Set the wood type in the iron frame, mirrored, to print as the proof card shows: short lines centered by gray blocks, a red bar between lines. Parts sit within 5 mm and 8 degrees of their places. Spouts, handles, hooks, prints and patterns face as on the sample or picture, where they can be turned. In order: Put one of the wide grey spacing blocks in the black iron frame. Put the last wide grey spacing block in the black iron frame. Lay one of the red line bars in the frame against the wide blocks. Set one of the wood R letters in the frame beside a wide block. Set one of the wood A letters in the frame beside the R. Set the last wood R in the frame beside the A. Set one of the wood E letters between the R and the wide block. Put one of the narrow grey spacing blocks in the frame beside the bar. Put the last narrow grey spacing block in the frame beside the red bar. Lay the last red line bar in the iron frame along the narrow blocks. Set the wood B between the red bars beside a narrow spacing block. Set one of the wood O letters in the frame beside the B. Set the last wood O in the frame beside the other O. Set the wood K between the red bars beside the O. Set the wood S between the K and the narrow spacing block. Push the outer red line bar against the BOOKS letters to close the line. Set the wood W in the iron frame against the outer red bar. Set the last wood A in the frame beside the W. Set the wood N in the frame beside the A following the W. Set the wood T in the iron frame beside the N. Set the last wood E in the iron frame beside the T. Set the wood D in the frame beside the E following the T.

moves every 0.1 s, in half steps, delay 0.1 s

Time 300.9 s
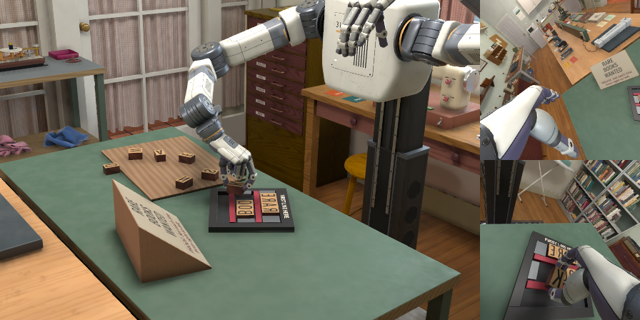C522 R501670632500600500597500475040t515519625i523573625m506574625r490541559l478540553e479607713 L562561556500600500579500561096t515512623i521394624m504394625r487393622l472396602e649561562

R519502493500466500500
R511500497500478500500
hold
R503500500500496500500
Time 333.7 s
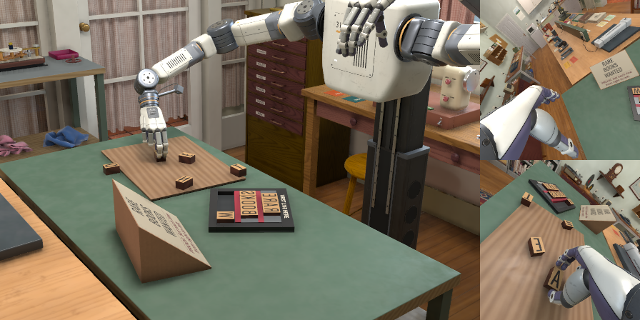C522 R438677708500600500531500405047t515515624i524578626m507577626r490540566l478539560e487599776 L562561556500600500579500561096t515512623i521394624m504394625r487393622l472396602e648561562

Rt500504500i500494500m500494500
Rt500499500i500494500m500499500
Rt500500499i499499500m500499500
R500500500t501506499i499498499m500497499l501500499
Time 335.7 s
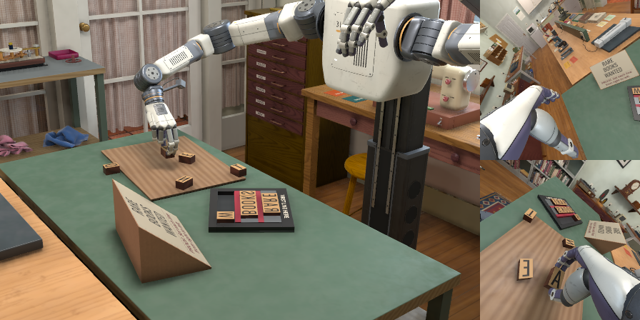C522 R449668689499600502555502416040t515517625i524573626m507572626r490541559l479540554e483599767 L562561556500600500579500561096t515512623i521394624m504394625r487393622l472396602e649561562

R563498390501458501500
R563498390501458501500
R562500392501458501500
R562500392501458501500e483514396
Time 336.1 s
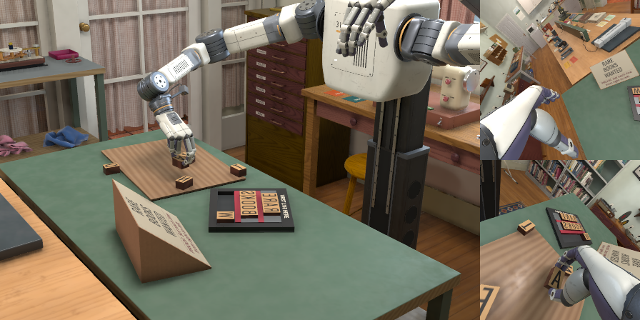C522 R461668668497600502576504435040t515517625i524573626m507572626r490541559l479540554e478604750 L562561556500600500579500561096t515512623i521394624m504394625r487393622l472396602e649561562

R565500392503456503500e488508390
R563498390502456504500e495508383
R563500390500458503500e504510378
R565502392500458503500e511506373
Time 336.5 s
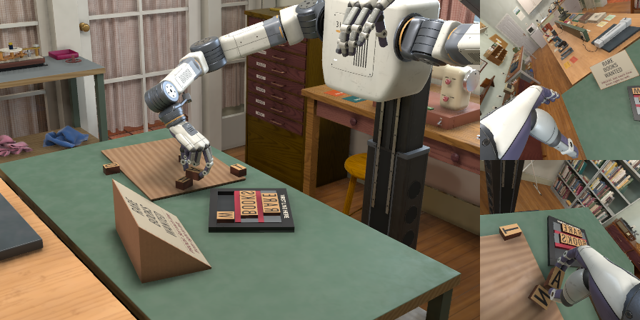C522 R472668649495600502590506457040t515517625i524573626m507572626r490541559l479540554e476605733 L562561556500600500579500561096t515512623i521394624m504394625r487393622l472396602e649561562

R565500392500458503500
R563502393500458503500
R562502395500460503500
R554504409500464503500
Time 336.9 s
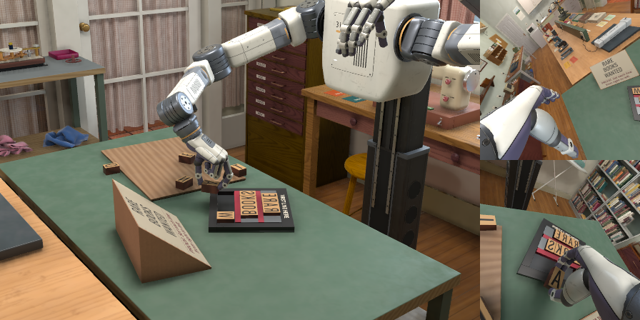C522 R485669628493600501599507484040t515517625i524573626m507572626r490541559l479540554e480606708 L562561556500600500579500561096t515512623i521394624m504394625r487393622l472396602e648561562

R544504427500470503500
R528508450500480503500
R519512466499488501500
R508520483499494501500
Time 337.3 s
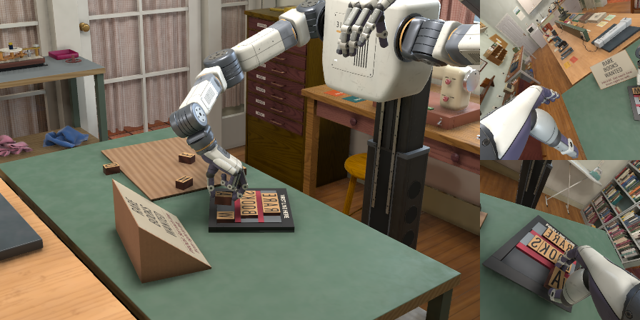C522 R492670614491600500600509503040t515518625i524573626m507572626r490541559l479540554e489606688 L562561556500600500579500561096t515512623i521394624m504394625r487393622l472396602e649561562

R503526494t499507499r499501499
R501524499
R503518500
R506510500
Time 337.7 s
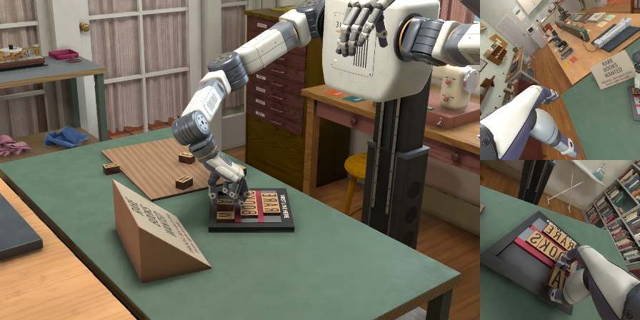C522 R493674613491600500599509504040t514518625i524573626m507573626r490541559l478540554e493607684 L562561556500600500579500561096t515512623i521394624m504394625r487393622l472396602e649561562

R506508500500500497500
R501506496501500493500
R497508495501500487500
R494506495501500487500
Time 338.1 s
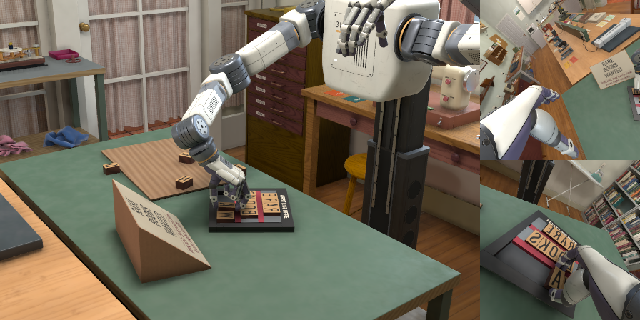C522 R494676612495600500600505504040t514518625i524573626m507573626r490541559l478540554e495608681 L562561556500600500579500561096t515512623i521394624m504394625r487393622l472396602e649561562

R494506495501500490500t501505499i500498499m499498499
Rt500502500i500499500m500499500
R497502497t500499500i500501500m500501500
R497500500t499497500i500503500m500503500
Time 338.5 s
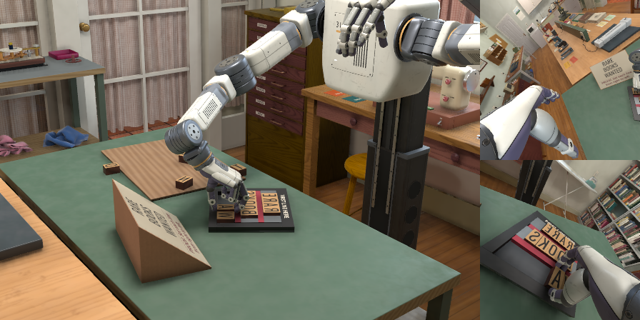C522 R493677612500600500600500504041t515517625i524573626m506573626r490541559l478540554e498608678 L562561556500600500579500561096t515512623i521394624m504394625r487393622l472396602e649561562

Rt499496500i500504500m500504500
hold
Rt500499500i500503500m500503500r500500502l500500502
Rt500501500
hold
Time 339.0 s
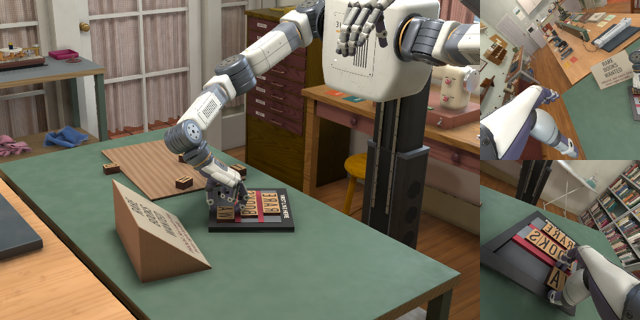C522 R493677612500600500600500504048t514514625i524577626m506577626r490541559l478540554e498608678 L562561556500600500579500561096t515512623i521394624m504394625r487393622l472396602e649561562

R500500500m500502500r500500502
R499500499r500499501l501499501
Rm500502500
Rm500502500
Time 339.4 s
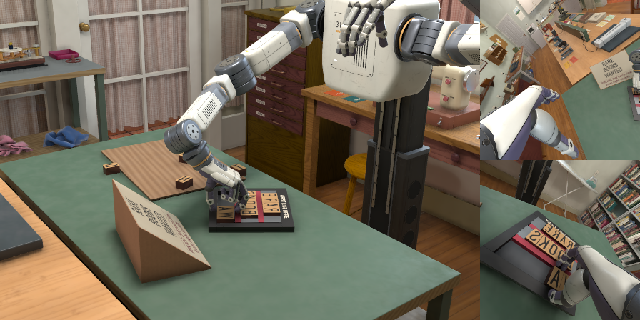C522 R493677612500600500600500504049t514515625i524579626m506578626r490541562l478540556e498608678 L562561556500600500579500561096t515512623i521394624m504394625r487393622l472396602e649561562

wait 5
R500494500
R500490500
R500484500r500500501
R499480504499498499500t501498500i500502500m500501500r500500502l500500502
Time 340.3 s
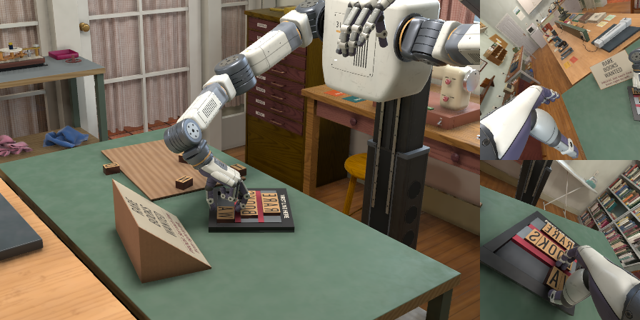C522 R493676611499600500600501504049t514515625i524579626m506579625r490540562l479539557e498607678 L562561556500600500579500561096t515512623i521394624m504394625r487393622l472396602e649561562

R487476518499490499500e478486515
R477476535500480500500t501499500r500500502
R461478559500466500500r500500502l501500501
R448484577500454500500r500500502l501500501
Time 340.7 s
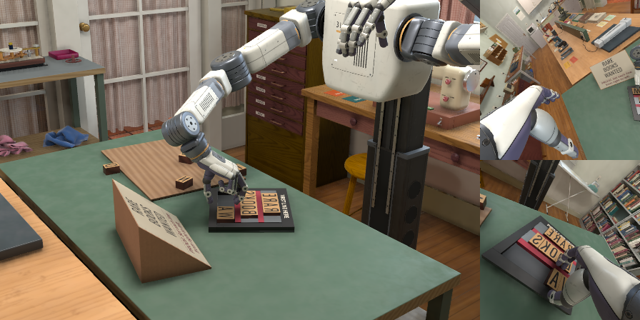C522 R490671616500600500599501513052t515513625i524580626m506580625r490540564l478539558e493605683 L562561556500600500579500561096t515512623i521394624m504394625r487393622l472396602e649561562

R432488597501444499500
R426492610501436499500e460484550
R420496616501432499500e458480559
R423502613500432500500
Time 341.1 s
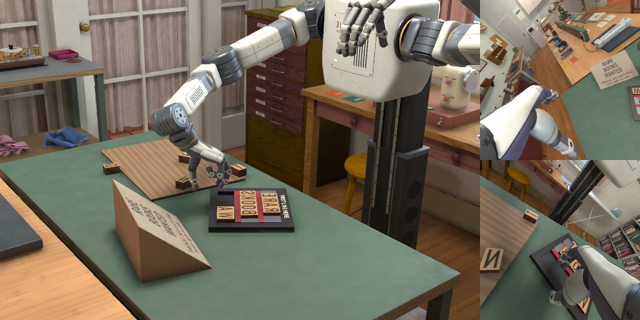C522 R479669632500600499589500545052t515514625i524580626m506580625r490540566l479539559e487603690 L562561556500600500579500561096t515512623i521394624m504394625r487393622l472396602e649561562

R433508599501442501500
R447512581501452501500
R464512556503466500500
R475508537501478499500
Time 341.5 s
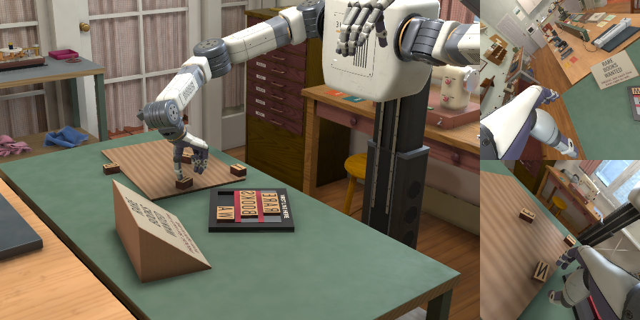C522 R466670652500600499565500576052t515514625i524580626m506580625r490540566l479539559e480601702 L562561556500600500579500561096t515512623i521394624m504394625r487393622l472396602e649561562

R487506518500488500500
R495502506
hold
hold
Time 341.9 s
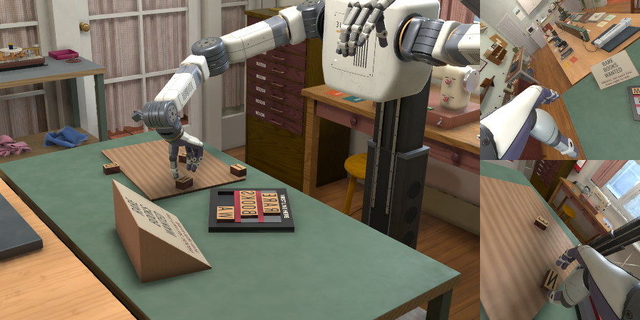C522 R462671657500600500556500583052t515514625i524580626m506580625r490540566l479539559e479601705 L562561556500600500579500561096t515512623i521394624m504394625r487393622l472396602e649561562

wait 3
R500512500
R500524500501502501500
R500530500
R500528500t500505500i500495500m500495500
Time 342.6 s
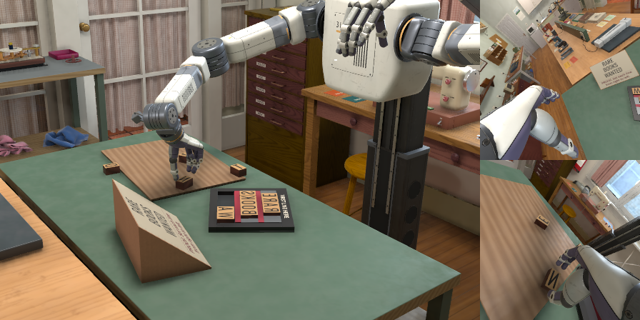C522 R462674657500600500557500582052t515514625i524580626m506580625r490540566l479539559e480602703 L562561556500600500579500561096t515512623i521394624m504394625r487393622l472396602e649561562

R500518500
R500510500t500505500i500495500m500495500
Rt500504500i500494500m500495500
R500502500t500504500i500494500m500495500
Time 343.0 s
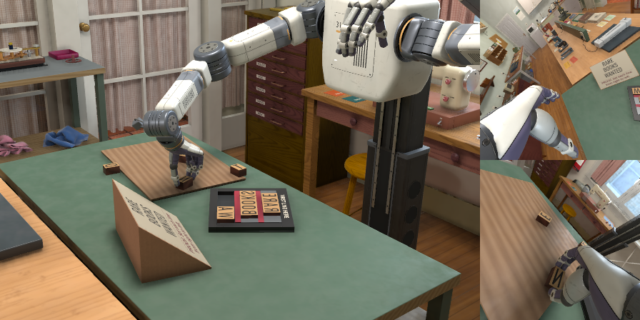C522 R462677657500600500557500582042t515518625i524575626m506575625r490540566l479539559e481604703 L562561556500600500579500561096t515512623i521394624m504394625r487393622l472396602e649561562

Rt500501500i500499500m500499500
R500500500t500506499i499498499m500499499r500500499l500500499
R500490500t500507499m500498499r500500497l500500497
R500478500t500508499i499496499m500496499
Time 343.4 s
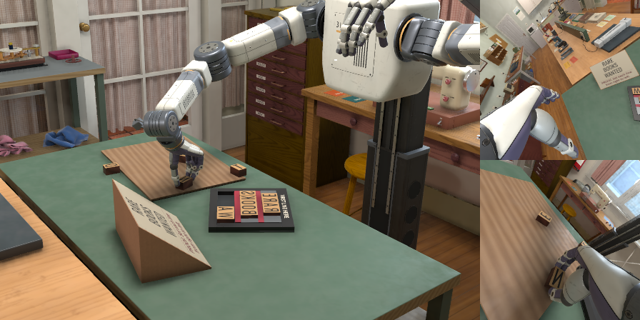C522 R462677657500600500557500582041t515518625i524574626m507574625r490540565l479539559e481604703 L562561556500600500579500561096t515512623i521394624m504394625r487393622l472396602e649561562

R500466500r500500497e489476506
R500462500r500500497l501501498e488470505
R500472500l501501498e492476503
hold
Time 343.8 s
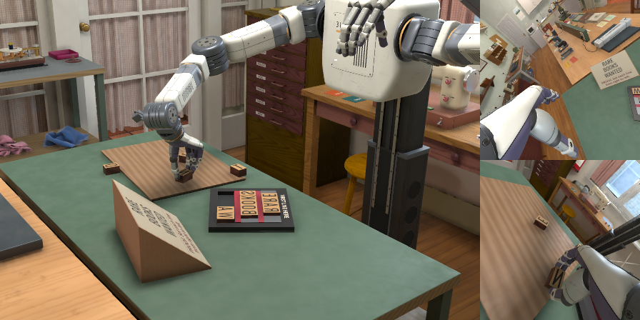C522 R462671657500600500557500582040t515519625i524574625m507574625r490540561l479540556e479600704 L562561556500600500579500561096t515512623i521394624m504394625r487393622l472396602e649561562

Rr500501498l500500498
hold
hold
R507496493500504500500
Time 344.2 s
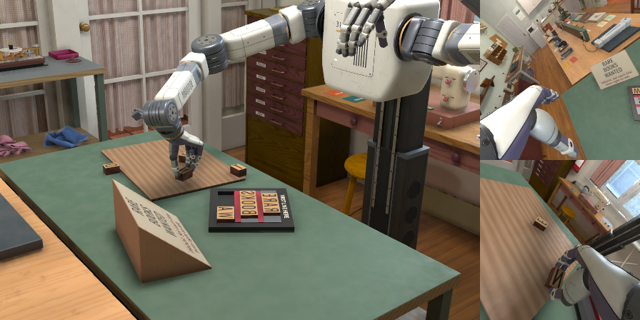C522 R462670657500600500557500582040t515519625i524574625m507574625r490541559l479540553e479599704 L562561556500600500579500561096t515512623i521394624m504394625r487393622l472396602e649561562

R515490484500512500500
R522490472499520501500
R529492464499526501500
R539496457497532500500
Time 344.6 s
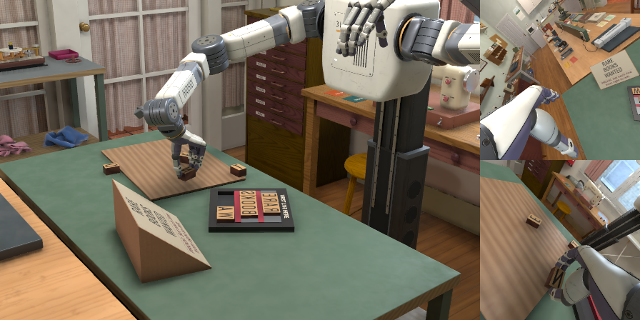C522 R466669652499600500566501575040t515519625i524574625m507574625r490541559l479540553e480599702 L562561556500600500579500561096t515512623i521394624m504394625r487393622l472396602e649561562

R544496451496538502500
R545498446497540503500
R545498446497540503500e508504483
R546500445497540503500
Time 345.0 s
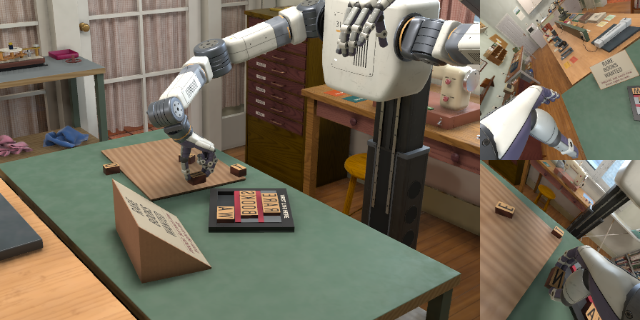C522 R475668642497600499583503556040t515519625i524574625m507574625r490541559l479540553e482601699 L562561556500600500579500561096t515512623i521394624m504394625r487393622l472396602e649561562

R545498446497540503500
R548500446497540503500
R545502449497540503500
R547502448497540503500
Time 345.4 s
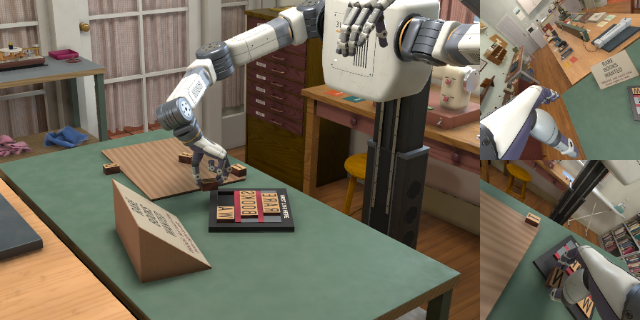C522 R482668633495600499594505534040t515519625i524574625m507574625r490541559l479540553e483602697 L562561556500600500579500561096t515512623i521394624m504394625r487393622l472396602e649561562

R544502448499538504500
R538504454500532503500
R530506463499528501500e506504490
R523508475499520501500
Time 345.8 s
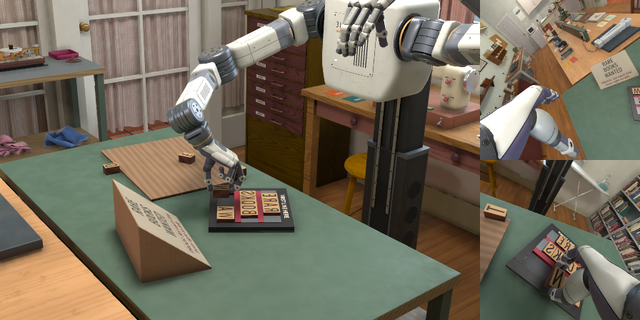C522 R490669623492600500599508511040t515519625i524574625m507574625r490541559l479540553e485605694 L562561556500600500579500561096t515512623i521394624m504394625r487393622l472396602e649561562

R515512484499512501500
R508520491499506501500
R501526496
R500524500
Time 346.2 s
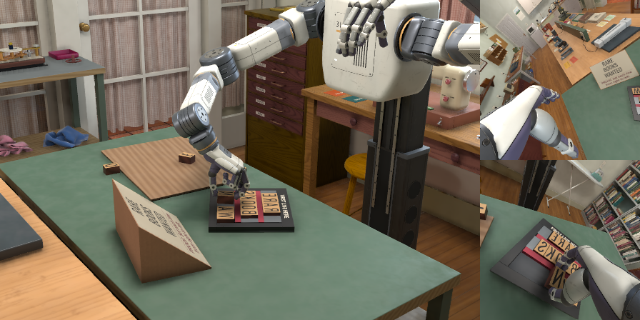C522 R493672620491600500600509502040t515519625i524574625m507574625r490541559l479540553e486606693 L562561556500600500579500561096t515512623i521394624m504394625r487393622l472396602e649561562

R503518500
R506512500
R507508498
R503506497501500493500
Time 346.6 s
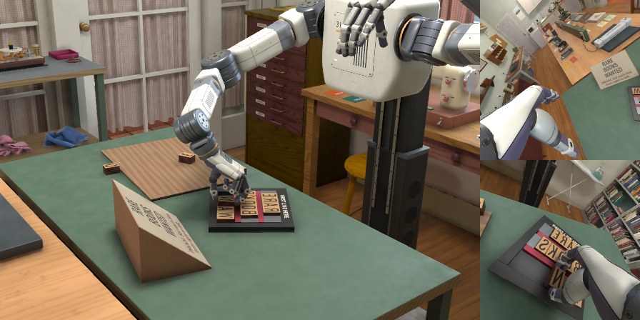C522 R494676620491600500600509502040t515519625i524574625m507574625r490541559l479540553e488608693 L562561556500600500579500561096t515512623i521394624m504394625r487393622l472396602e649561562

R496506496501500487500
R494508495499500486500
R494508495499500489500t501505499i500498500m499498499
Rt500502500i500499500m500499500
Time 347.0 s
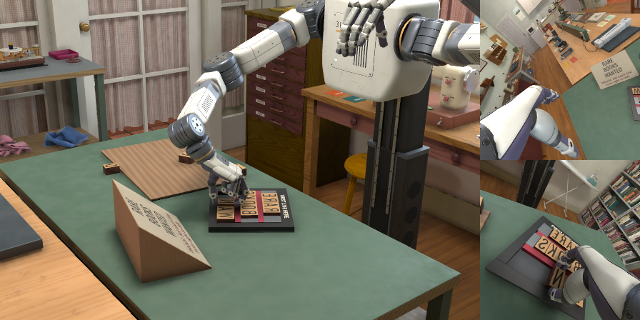C522 R493677619499600500600501502040t515519625i524573625m507574625r490541559l479540553e489609690 L562561556500600500579500561096t515512623i521394624m504394625r487393622l472396602e649561562

R497502497t500499500i500501500m500501500
Rt499497500i500503500m500503500
Rt500497500i500503500m500503500
hold
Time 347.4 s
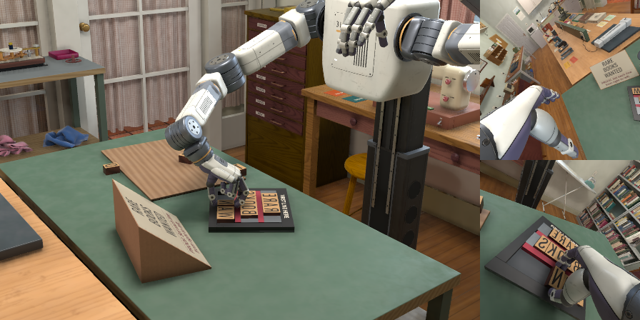C522 R493677619501600500600499502044t515517625i524576625m506576625r490541559l479540553e491609689 L562561556500600500579500561096t515512623i521394624m504394625r487393622l472396602e649561562

Rt500498500m500502500
hold
Rm500502500
R499500501
R497500500
Rm500502501
hold
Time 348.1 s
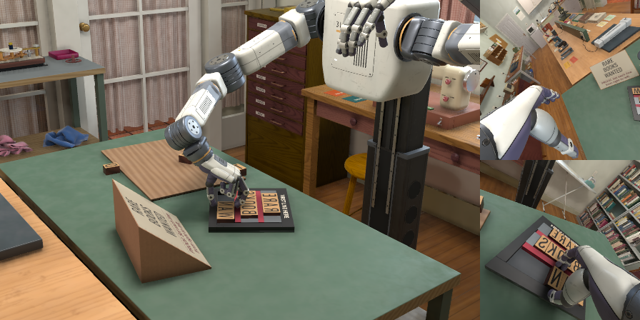C522 R493677619500600500600500502048t515514625i524577625m506577625r490541559l479540553e490609689 L562561556500600500579500561096t515512623i521394624m504394625r487393622l472396602e649561562

hold
hold
Rm500500499
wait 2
R500494500t500501500r500500502l500500502
R500488500r500498503
R500482500i500501500r500498503
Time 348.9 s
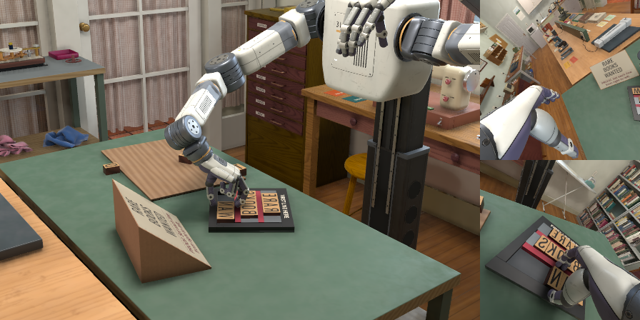C522 R493676619500600500600500502048t515515625i524577625m506578625r490541561l478540555e490609689 L562561556500600500579500561096t515512623i521394624m504394625r487393622l472396602e649561562

R500480503t500499500i500503500m500502501r500498503l500500502
R501478517500508500500r500500502
R504478538500516500500m500502500r500500502l500500502
R507480565500526500500e451500603
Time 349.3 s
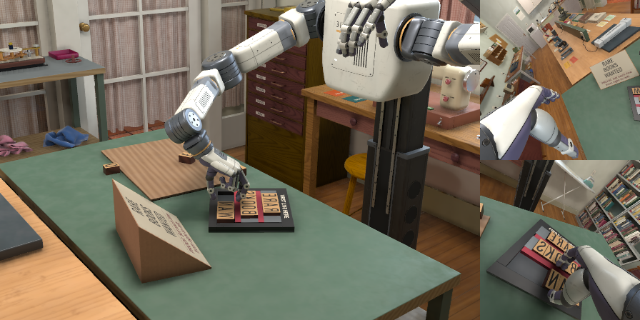C522 R493672621500600500600500499050t515514625i524579625m506580626r490539563l478540557e488608691 L562561556500600500579500561096t515512623i521394624m504394625r487393622l472396602e649561562

R509484586500536500500r500500502l500500502e449500632
R515488607501546499500
R517492619501550499500r500501502l501499502
R517494625499554499500
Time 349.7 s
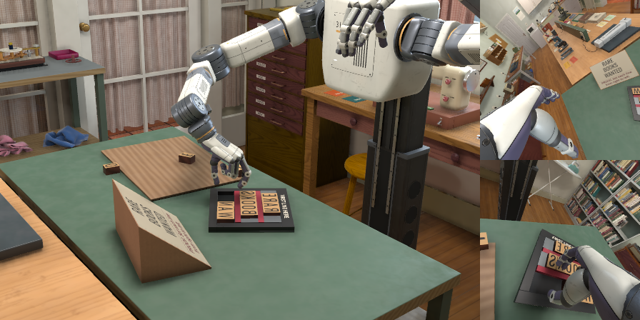C522 R495670638500600500596500474051t515514625i524580625m506580625r490539565l478540559e479608716 L562561556500600500579500561096t515512623i521394624m504394625r487393622l472396602e649561562

R517496625499554499500
R518500626501554499500
R518504621501550499500e526464654
R516508605500544500500
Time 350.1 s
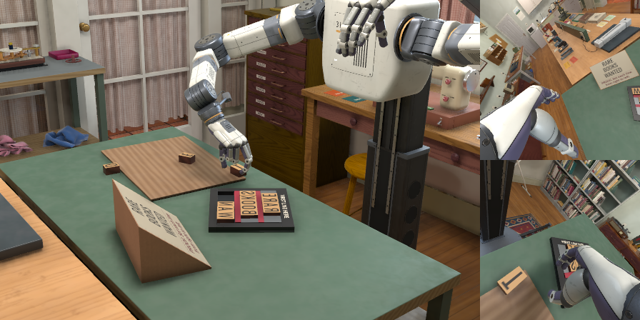C522 R498669663500600500581500441051t515514625i524580625m506580625r490540566l479539560e479607750 L562561556500600500579500561096t515512623i521394624m504394625r487393622l472396602e649561562

R513510587500536500500
R509510562501526499500
R505508539501518499500
R502504518
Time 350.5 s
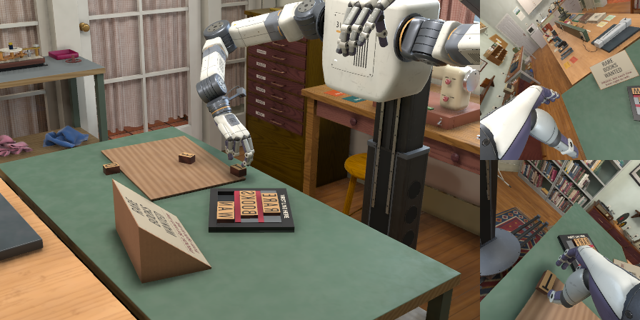C522 R501671679500600500564500423051t515514625i524580625m506580625r490540566l479539560e486599773 L562561556500600500579500561096t515512623i521394624m504394625r487393622l472396602e649561562

hold
R500500500500500500500
hold
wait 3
R499512501
